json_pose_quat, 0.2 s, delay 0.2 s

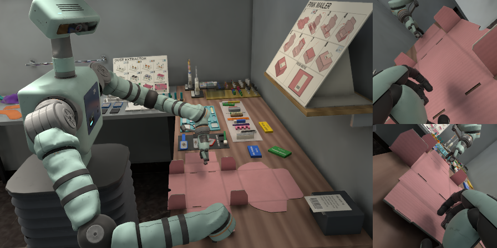R 459 -257 13, 3 21 -98, 16 96 21, 28, tips 13 12 90, 13 68 91, 5 37 63. L 466 108 41, 1 -5 -100, -12 99 -5, 28, tips 13 -12 90, 13 -68 91, 5 -37 62. Base. Camera 373 -977 688, 3 92 -40, 100 -5 -6
{"right": {"position": [0.459, -0.257, 0.013], "rotation": [0.007, 0.080, 0.991, 0.106], "gripper": 0.028, "thumb": [0.013, 0.012, 0.090], "index": [0.013, 0.068, 0.091], "middle": [0.005, 0.037, 0.063]}, "left": {"position": [0.466, 0.108, 0.041], "rotation": [0.001, -0.062, 0.998, -0.026], "gripper": 0.028, "thumb": [0.013, -0.012, 0.090], "index": [0.013, -0.068, 0.091], "middle": [0.005, -0.037, 0.062]}, "base": [0.000, 0.000, 0.000]}

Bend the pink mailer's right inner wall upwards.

{"right": {"position": [0.460, -0.257, 0.007], "rotation": [0.007, 0.080, 0.991, 0.103], "gripper": 0.029, "thumb": [0.013, 0.011, 0.091], "index": [0.013, 0.068, 0.092]}, "left": {"position": [0.464, 0.049, 0.017], "rotation": [-0.001, -0.062, 0.998, 0.001], "thumb": [0.014, -0.011, 0.090], "index": [0.013, -0.067, 0.092]}}
